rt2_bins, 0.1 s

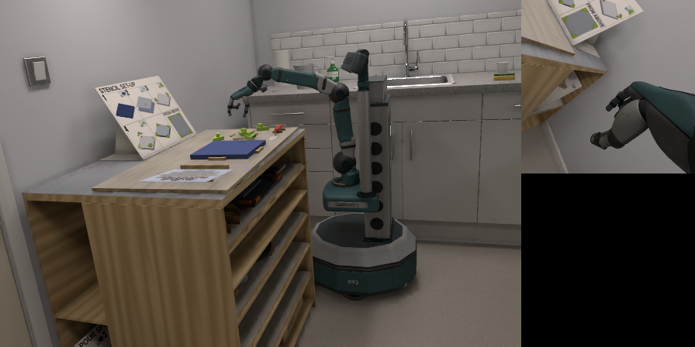R 536 151 894, 23 -3 -97, 89 40 20, 34, tips 15 13 125, 15 81 126, 6 43 74. Base. Camera -269 2196 1227, 32 -91 -28, -95 -30 -9

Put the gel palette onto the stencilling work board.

0 131 124 105 133 130 120 147 128 127 128 128 129 128 128 128 128 128 128 128
